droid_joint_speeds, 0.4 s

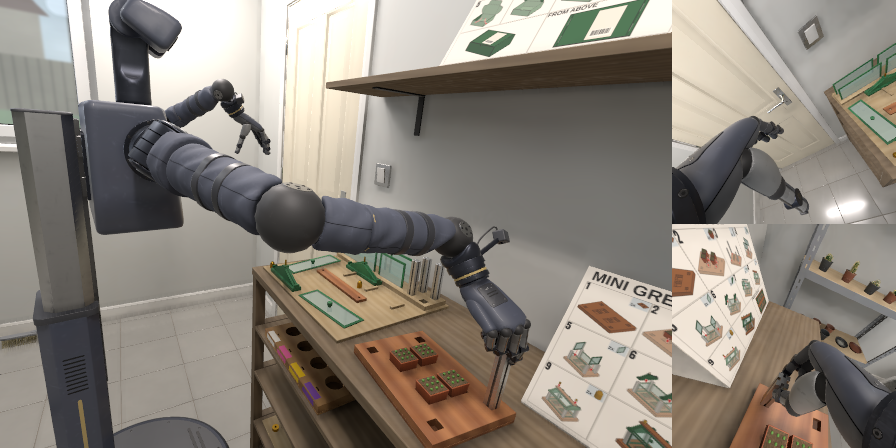R joints 54 77 -61 71 44 -76 110, 490 -719 135, 25 -8 -97, -24 -97 2, 5, tips 15 33 124, 16 60 125, 7 45 63, -10 43 56, -22 42 51. L joints 103 67 -69 125 82 -94 56, 456 259 388, 0 0 -100, -100 0 0, 96, tips 15 12 123, 21 -106 124, 4 -106 125, -13 -107 122, -28 -104 102. Torso joints 773. Base. Camera -79 -930 484, 60 75 -26, 79 -61 8

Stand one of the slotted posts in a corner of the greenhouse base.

[-0.05, -0.01, -0.02, 0.02, -0.05, 0.03, 0.12, 1.00, 0.000, 0.000, 0.000, 0.000, 0.000, 0.000, 0.000, 0.000, 0.000, 0.000, 0.000, 0.000, 0.000, 0.000, 0.000, 0.00, -0.01, 0.00, -0.01, 0.00, 0.00, 0.00, 0.00, 0.000, 0.000, 0.000, 0.000, 0.000, 0.000, 0.000, 0.000, 0.000, 0.000, 0.000, 0.000, 0.000, 0.000, 0.000, 0.000, 0.000, 0.000, 0.000]
